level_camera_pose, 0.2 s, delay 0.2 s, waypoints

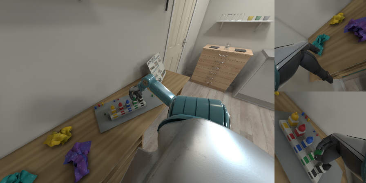R -22 484 531, 0 100 0, -78 1 63, 18, tips 14 31 124, 25 63 125, 6 65 124. L -352 456 -90, 5 100 -3, 86 -6 -50, 96, tips 15 12 123, 21 -106 124, 4 -106 125. Base. Head -60 38. Camera 1370, 0 61 79, 100 0 0
R494621383500600500422501563018t500500500i500500500m500500500 L412614227505600497586494450096t500500500i500500500m500500500 B500500500 E500500

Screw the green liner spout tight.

R494621383500600500460501591003t503517495i498491497m499493497 L412614228505600497587494450096 B500499500
